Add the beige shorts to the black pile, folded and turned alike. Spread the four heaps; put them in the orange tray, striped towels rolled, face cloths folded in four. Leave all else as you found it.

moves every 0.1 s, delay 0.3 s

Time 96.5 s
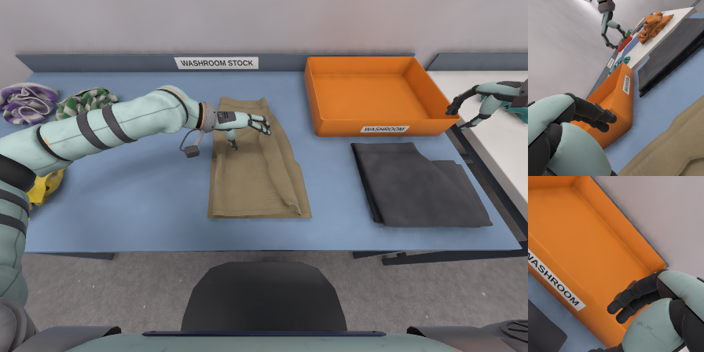C561 R619580333500600500500500600040t513513605i518566606m503565605e631529237 L489593327536593511411537473081t512511603i518411604m503411606e389561282 E500549

L466496490499497502500
L469496490
L481497493499499501500
hold
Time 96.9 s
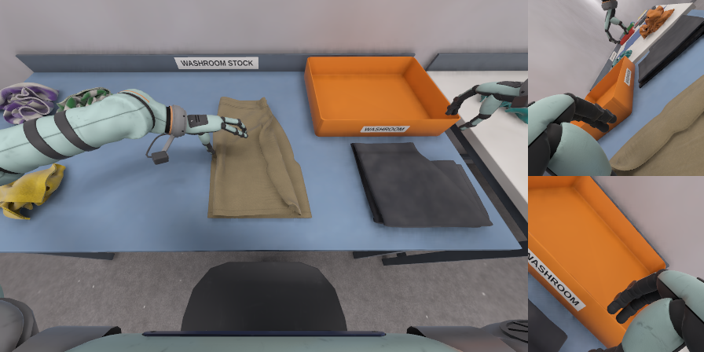C561 R619580333500600500500500600040t513513605i518566606m503565605e631529237 L474592323534593512412536469081t512511603i518411604m503411606e378557270 E500549

hold
L500499500
hold
hold
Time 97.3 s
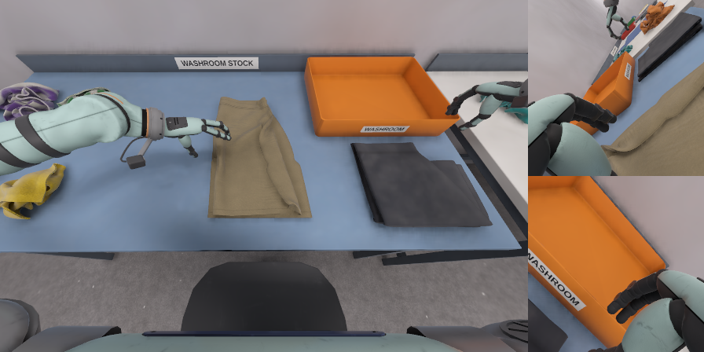C561 R619580333500600500500500600040t513513605i518566606m503565605e631529237 L465591321532594512412534466081t512511603i518411604m503411606e374553264 E500549

hold
hold
hold
hold
hold
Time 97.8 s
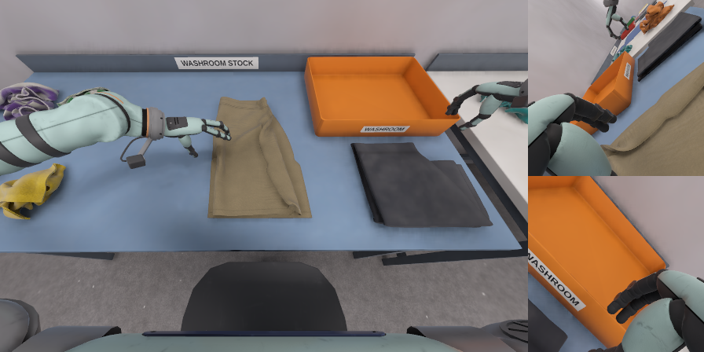C561 R619580333500600500500500600040t513513605i518566606m503565605e631529237 L465591321532594512412534466081t512511603i518411604m503411606e374553264 E500549

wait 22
Lt501498501i500498499m500498499
Lt503488502i500497499m500492498
Lt503485503
Lt502486502m500492498
Lt502487501i500497499m500495499
Lt501490500i501497499m500496499
Lt501491499m500497499
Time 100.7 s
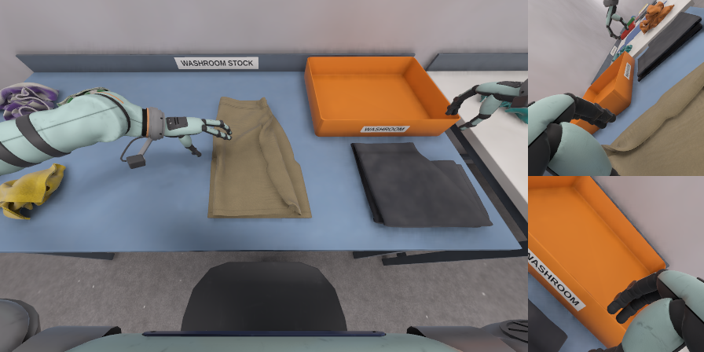C561 R619580333500600500500500600040t513513605i518566606m503565605e631529237 L465591321532594512412534466081t515500605i518409604m503404604e374553264 E500549

Lt501493499i500497498m500497499
Li500497498
Lm500498500
Lm500498500
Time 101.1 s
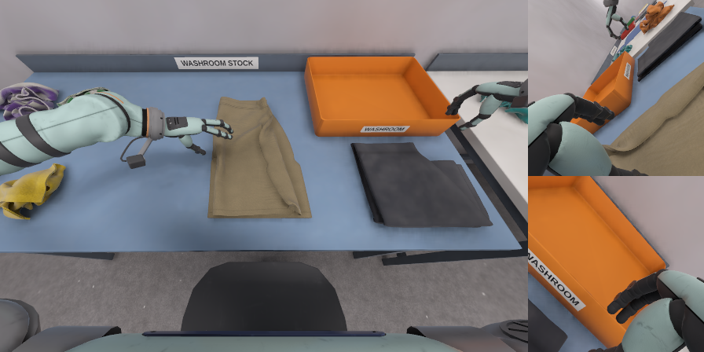C561 R619580333500600500500500600040t513513605i518566606m503565605e631529237 L465591321532594512412534466073t516488605i519406602m503399603e374553264 E500549

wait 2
L508502512501500499500
L517506526
L521507532501500499500
L521507532501500498500e524515528
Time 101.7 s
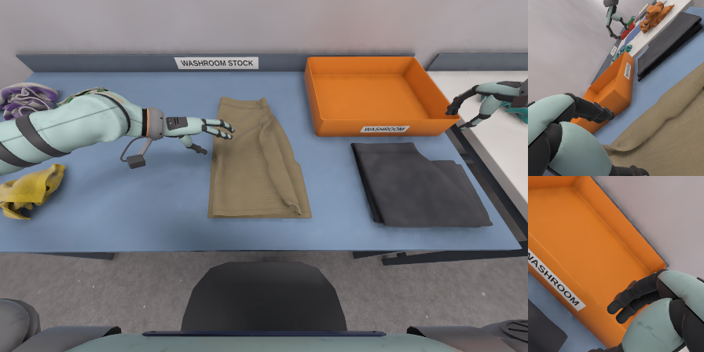C561 R619580333500600500500500600040t513513605i518566606m503565605e631529237 L466591322532594512412534466071t517485605i519407602m503396602e374553264 E500549

L520507531
L520507530501499499500
L520506530501499498500t500501500
L520506530
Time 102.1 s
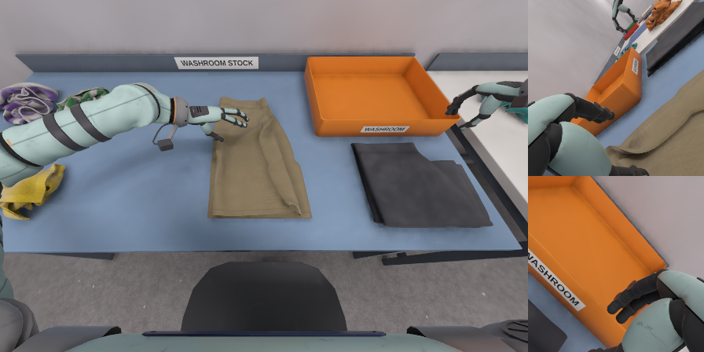C561 R619580333500600500500500600040t513513605i518566606m503565605e631529237 L475595336534593512413536467071t517485605i519407602m503396602e382560275 E500549

L520507531502499499500
L520507531502499498500
L520507531
L520506531502499499500
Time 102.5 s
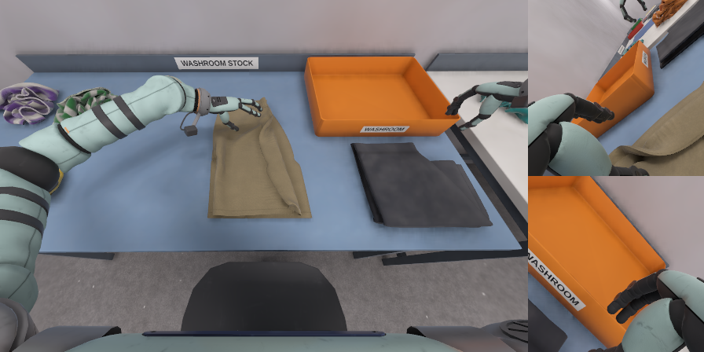C561 R619580333500600500500500600040t513513605i518566606m503565605e631529237 L484599350536592513414538467072t517485605i519407602m503396602e395566285 E500549

L520506531502499498500
L519507529
L514507516501500499500
L508506503
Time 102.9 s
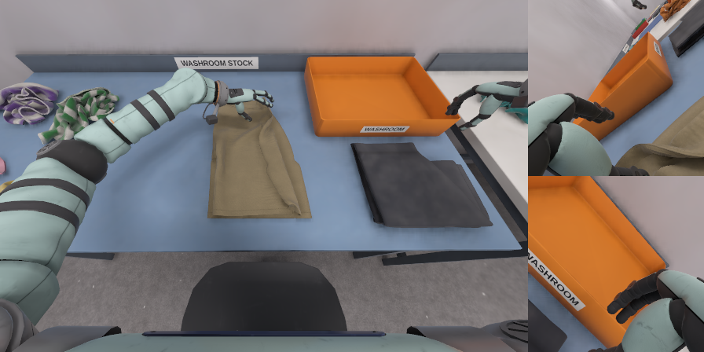C561 R619580333500600500500500600040t513513605i518566606m503565605e631529237 L493602364539591514415541468072t517486605i519406602m503396602e410571293 E500549

L505505499501500500500
L505505498501501500500
L506506498
L506506498500501500500
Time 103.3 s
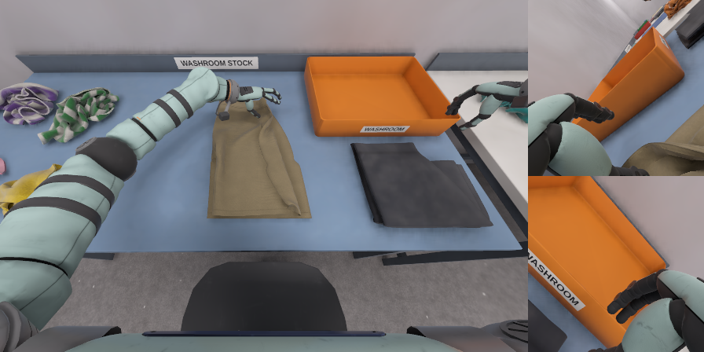C561 R619580333500600500500500600040t513513605i518566606m503565605e630529237 L499606370540591514415542468072t517486605i519406602m503396602e422574297 E500549

L505505498t500499500
L505505497500501500500t500498500
L504503494500502500500
L503500491
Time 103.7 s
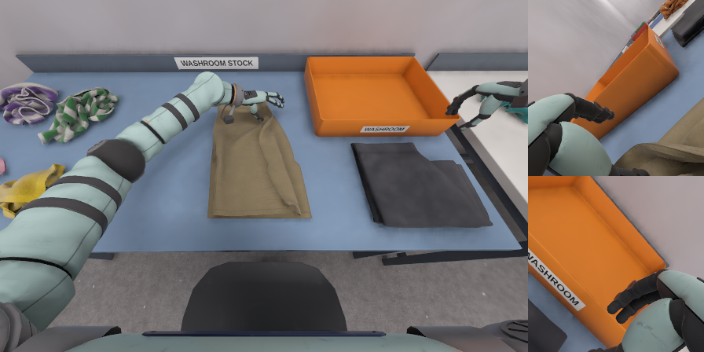C561 R619580333500600500500500600040t513513605i518566606m503565605e631529237 L502609370540591514415542470072t517486605i519406602m503396602e426575297 E500549

L503499490501502500500
L503499490500502500500
L503499489500502500500
L502499489500503500500t500501500i500497498e498499500
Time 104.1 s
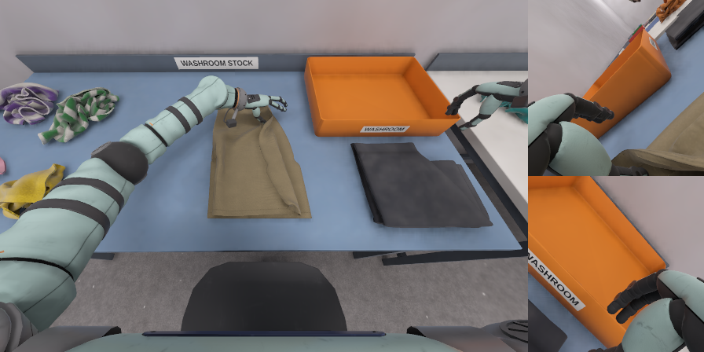C561 R619580333500600500500500600040t513513605i518566606m503565605e631529237 L504611367540591513414542472071t517484605i519406602m503396602e427577296 E500549

L502499490500503500500
L503499490500502500500
L503500490500502500500t500501500
L503500490500503500500
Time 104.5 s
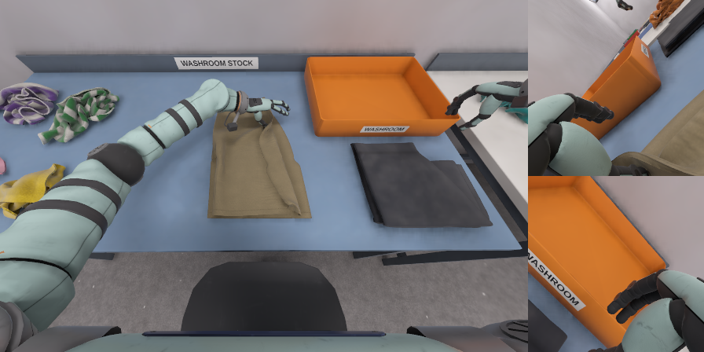C561 R619580333500600500500500600040t513513605i518566606m503565605e631529237 L506611363541591512413542475071t517484605i519406602m503396602e425577296 E500549

L503499489
L503499489500502500500
L502499490500503499500
L502499490500503499500
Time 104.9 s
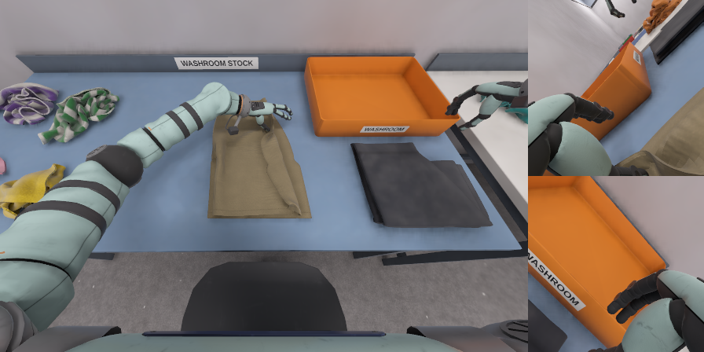C561 R619580333500600500500500600040t513513605i518566606m503565605e631529237 L508612359541591510412542478071t516485605i518406602m503396602e424578295 E500549

L502499490500502500500
L502499491500502500500
L503498491500503500500
L503498490500503500500
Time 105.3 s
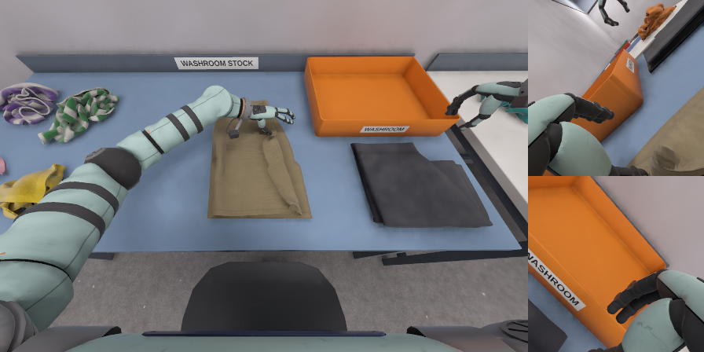C561 R619580333500600500500500600040t513513605i518566606m503565605e631529237 L509612355541591509411542482071t516485605i518406602m503396602e422579294 E500549

L502499490500503500500
L502499490
L502499491500502500500
L502499491500503500500
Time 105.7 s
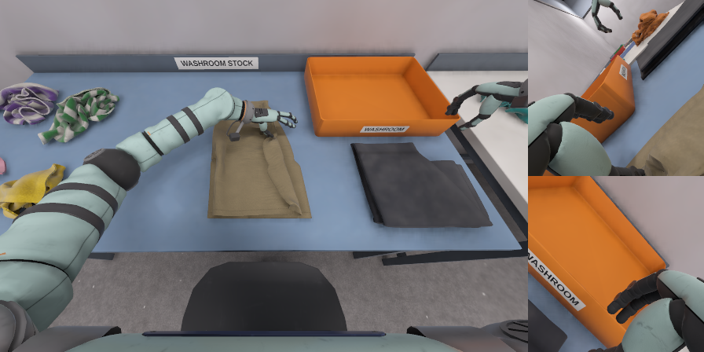C561 R619580333500600500500500600040t513513605i518566606m503565605e631529237 L510612351541591507410542485071t516485605i518406602m503396602e421579294 E500549

L502499490499503499500
L502499490499503499500
L503498490500502500500
L503498490500502500500
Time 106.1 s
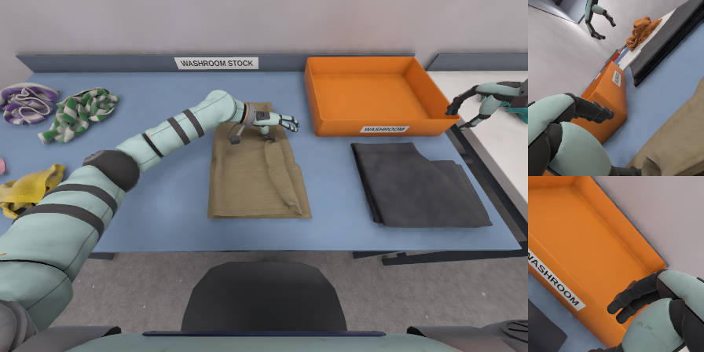C561 R619580333500600500500500600040t513513605i518566606m503565605e631529237 L512613348542591506410542489071t515485605i518406602m503396602e421580294 E500549

L502499491500503500500
L502499491500503500500
L502499490500502500500
L502499491500502500500
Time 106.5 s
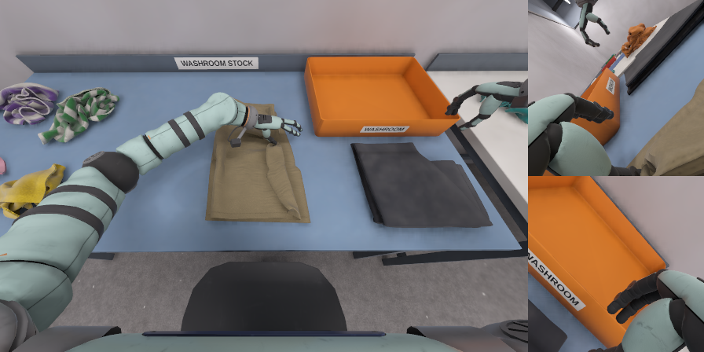C561 R619580333500600500500500600040t513513605i518566606m503565605e631529237 L513613344542591504410542492072t515485605i518405602m503396602e420580293 E500549

L501499494
Lt501500500
Lt501499500
hold
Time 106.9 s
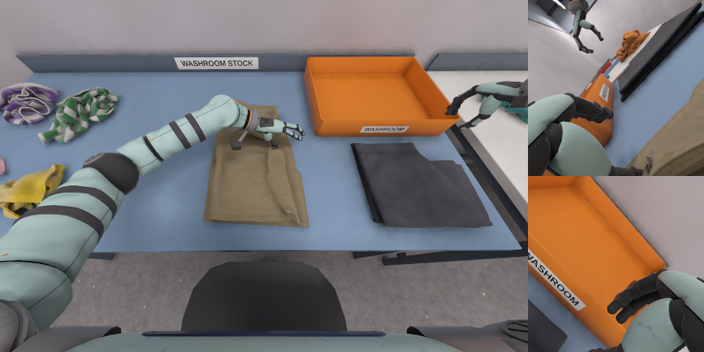C561 R619580333500600500500500600040t513513605i518566606m503565605e631529237 L514613341542591502409542495072t515485605i518405602m503396602e420581293 E500549

L499498499
L498497502
L496497506500499499500i500497498
L495496507500498499500
L495496507500498500500t501501500
L495496507500498500500t500502500
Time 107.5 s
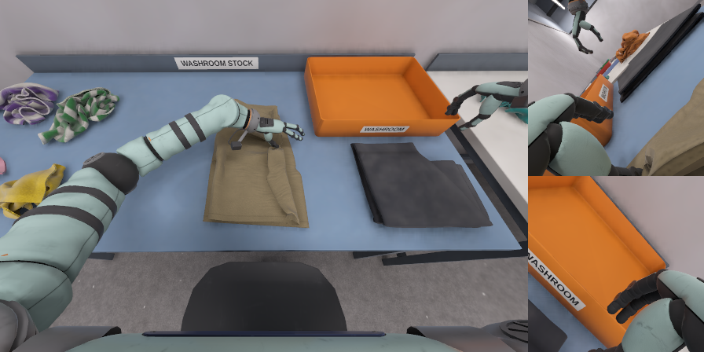C561 R619580333500600500500500600040t513513605i518566606m503565605e631529237 L514613341542591502409542495071t515484605i519405602m503396602e420581293 E500549

L496496507500498500500e501495503
L496496508501498500500
L495495507501498500500
L494492505500498500500
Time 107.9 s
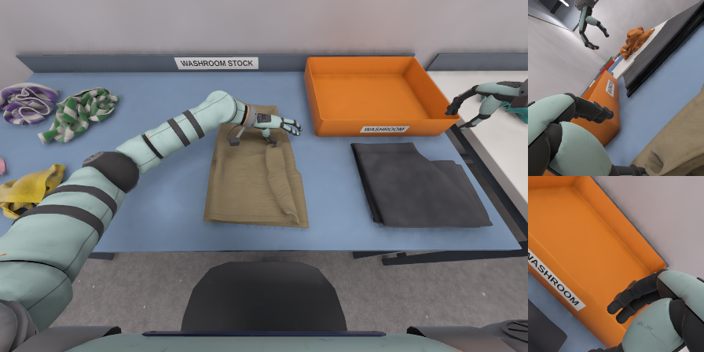C561 R619580333500600500500500600040t513513605i518566606m503565605e631529237 L513612344542591503410542493071t517484605i518405602m503396602e420580293 E500549

L492490504500497500500t500499500
L492489503500497500500
L492488503500497500500
L492488503
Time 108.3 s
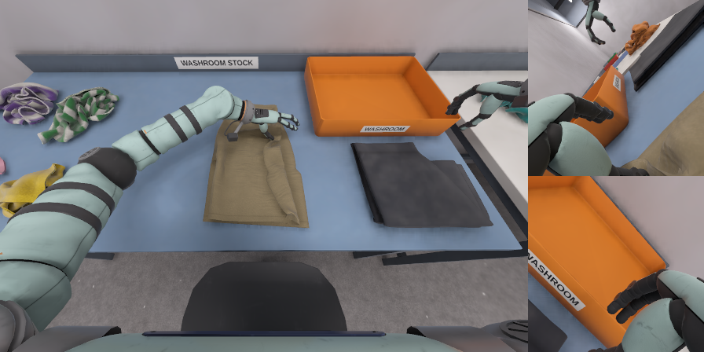C561 R619580333500600500500500600040t513513605i518566606m503565605e631529237 L510610348542591505410542490072t516485605i518405602m503396602e420578294 E500549

L492488503500498500500
L492488504500497500500
L491489502500497500500
L483489493500497500500t500501500
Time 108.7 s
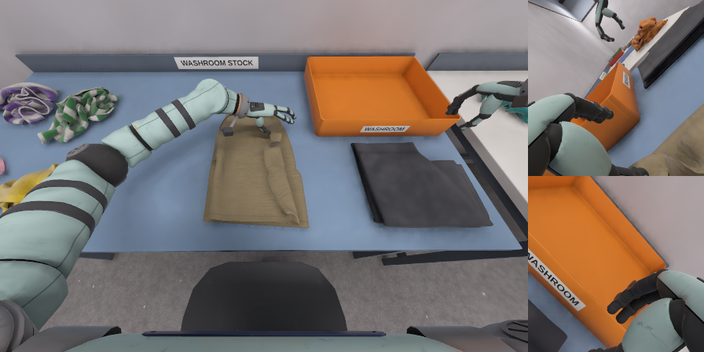C561 R619580333500600500500500600040t513513605i518566606m503565605e631529237 L507605350541591506410542486071t517484605i518405602m503396602e417575294 E500549

L475490483500497501500
L471490479500497501500
L470490478499497501500t500499500
L471490478499497501500t500499500e469487484
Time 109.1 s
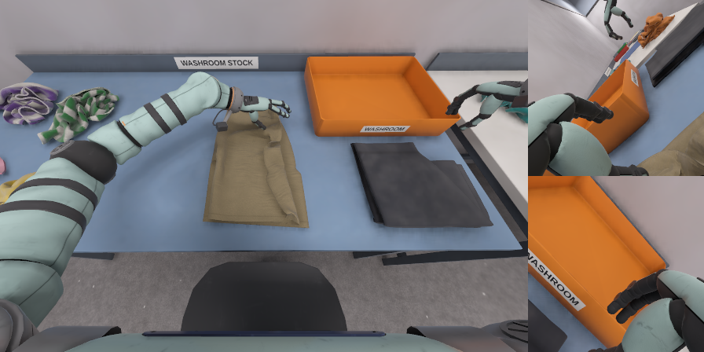C561 R619580333500600500500500600040t513513605i518566606m503565605e630529237 L502601350541591508411542482071t517484605i518405602m503396602e411573293 E500549

L471491479499497502500
L471491479499497502500
L471491478499498501500
L471491478499498501500
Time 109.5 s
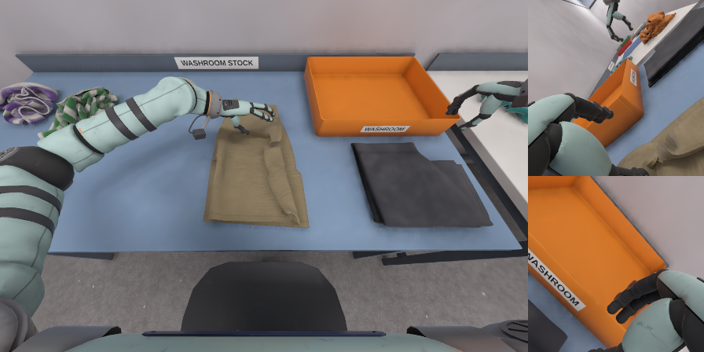C561 R619580333500600500500500600040t513513605i518566606m503565605e631529237 L490597341539592510411540477072t516484605i518405602m503396602e396568286 E500549

L471491479499497502500
L471491479499497502500
L471491479499497501500
L471490479499497501500
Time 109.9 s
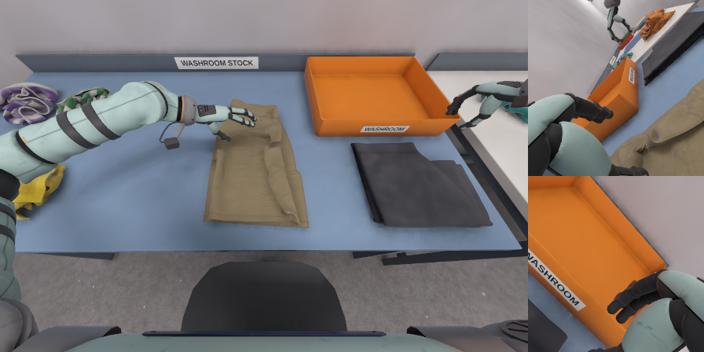C561 R619580333500600500500500600040t513513605i518566606m503565605e631529237 L477593332536593512412538473071t517484605i518404601m503396602e384562277 E500549

L473491480499498502500
L483495488499499501500
L494498496
L499499499i501497498
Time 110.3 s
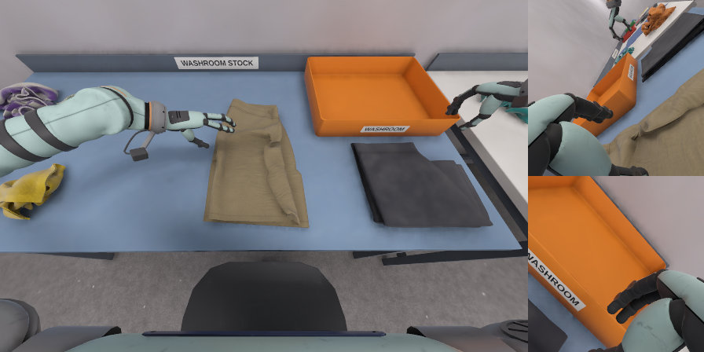C561 R619580333500600500500500600040t513513605i518566606m503565605e631529237 L464590324533593513412536468071t516484605i518404601m503396602e374554264 E500549

hold
Lt501497500i499506502m500506502
Lt501493500i499505502m500508503
hold
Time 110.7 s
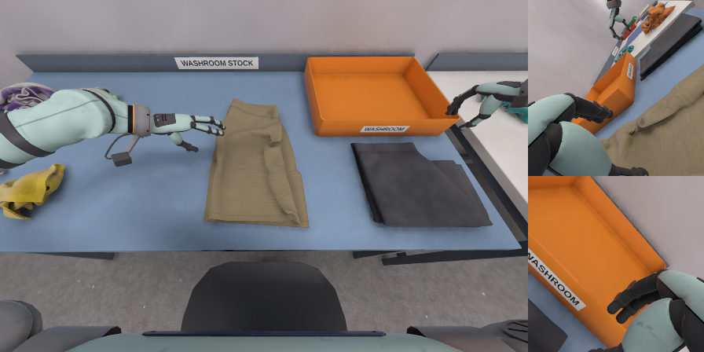C561 R619580333500600500500500600040t513513605i518566606m503565605e631529237 L460589321532594513412535466072t516484605i518404601m503396602e372552260 E500549

Lt500494500m500508502
Lt500494500m500507502
Lt500494500
Lm500504501
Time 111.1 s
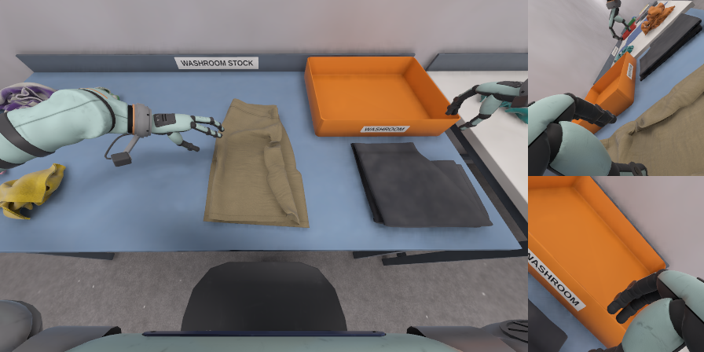C561 R619580333500600500500500600040t513513605i518566606m503565605e631529237 L460589321532594512412535467060t517479605i518412604m503402605e372551260 E500549

Lm500503500
hold
hold
L512505505500503498500m500502500
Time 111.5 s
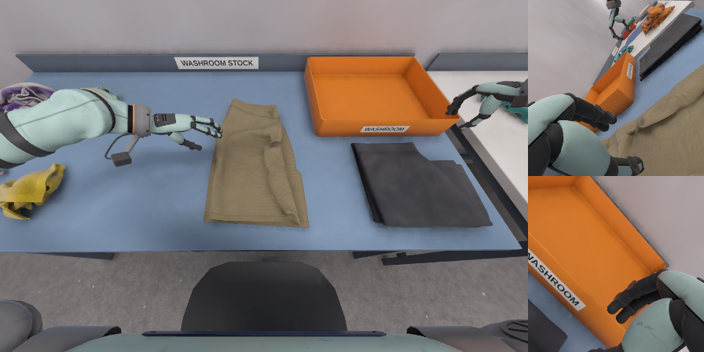C561 R619580333500600500500500600040t513513605i518566606m503565605e631529237 L460589321532594512412535467051t517474605i518412605m503409606e372551260 E500549

L524512511501506496500
L528514513501506496500
L527514513501506496500m500501500e520524524
L527513512502507496500m500501499
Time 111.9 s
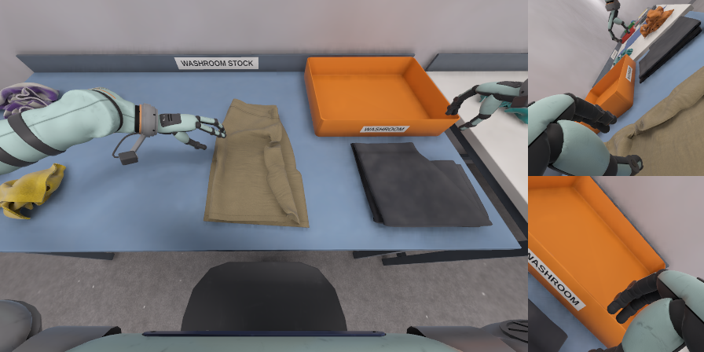C561 R619580333500600500500500600040t513513605i518566606m503565605e631529237 L464591323535593511412537470047t517472605i518412605m503412606e373554262 E500549

L528513512502507495500
L528513512501506495500m500501499
L527513512502506496500m500502500
L527514512502506496500
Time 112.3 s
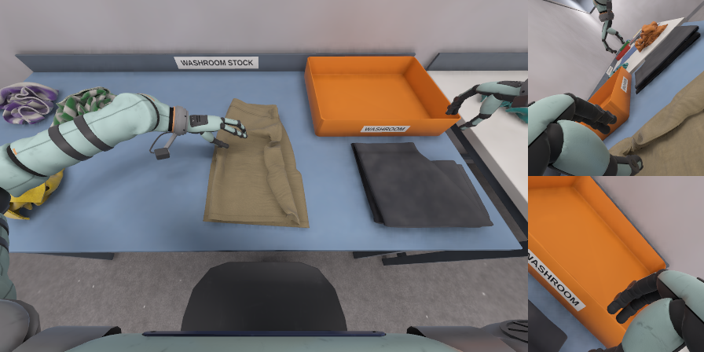C561 R619580333500600500500500600040t513513605i518566606m503565605e631529237 L477597328541591509412542480046t517472605i518412605m503414606e382565273 E500549

L526513512501506496500m500501500
L517510507501503497500
L508508501
L504507499
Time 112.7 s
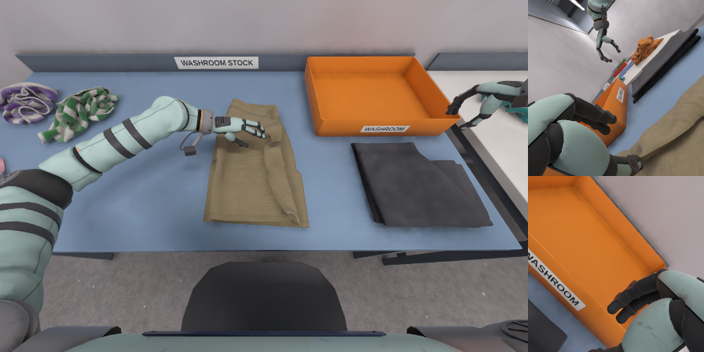C561 R619580333500600500500500600040t513513605i518566606m503565605e631529237 L489604334548587505413549489046t517472605i518412604m503416606e394577280 E500549

L504507499
L505508499
L505508499
L505507499
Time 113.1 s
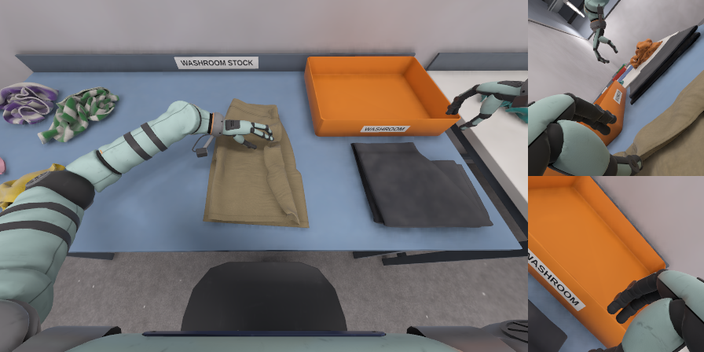C561 R619580333500600500500500600040t513513605i518566606m503565605e631529237 L494608336550586505414550491046t517472605i518412604m503416605e400581282 E500549

L504507499
L505504499
L505500499
L505498499
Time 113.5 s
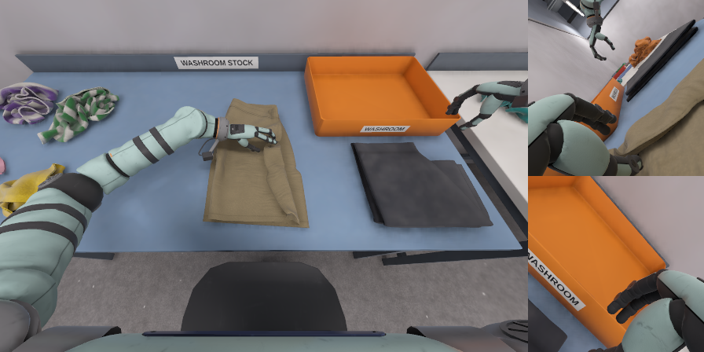C561 R619580333500600500500500600040t513513605i518566606m503565605e631529237 L496612336550587505414550491046t517472605i518411604m503416605e402584283 E500549

L505498499
L506499499
L506499499
L505498499
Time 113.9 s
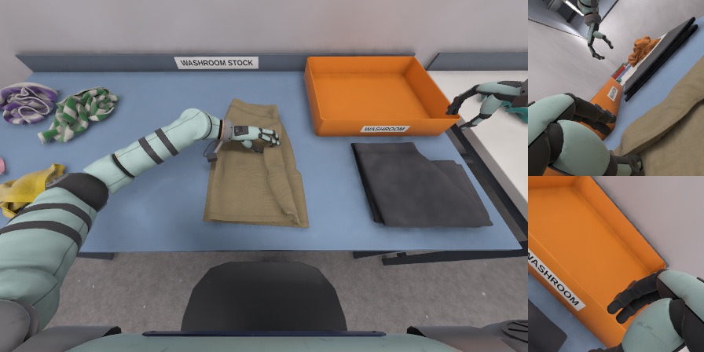C561 R619580333500600500500500600040t513513605i518566606m503565605e631529237 L499613336550587505414550491046t517472605i518411604m503416605e404585283 E500549

L505498499i500499500
L505499499
L505499499e505497504
L503498499i500501501
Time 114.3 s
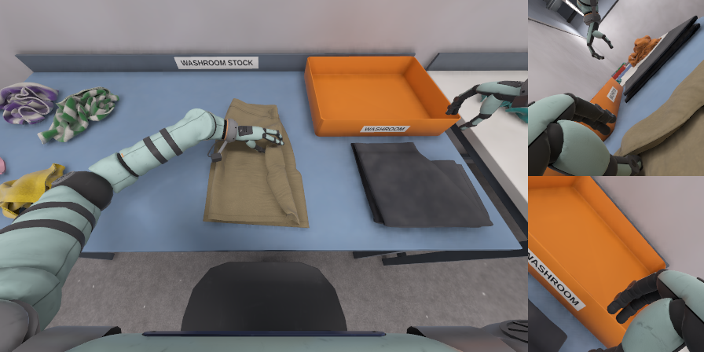C561 R619580333500600500500500600040t513513605i518566606m503565605e631529237 L502613336550587505414550491046t517472605i518411604m503416605e406585284 E500549

Li500502501
Li500501501
Li500499500
Lt495500500i500503501m500502500
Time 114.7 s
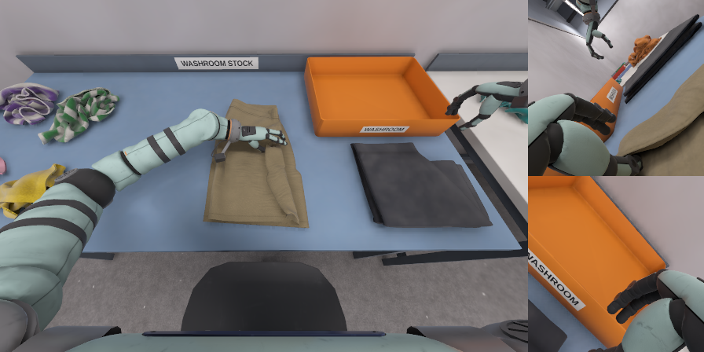C561 R619580333500600500500500600040t513513605i518566606m503565605e631529237 L504614336550587505414550491046t517472605i518410604m503416605e407584286 E500549

Lt495497500i500505501m500505500
hold
Li500504500m500505500
Lt500496500i500503500m500505500
Lt500496500i500503500m500505500
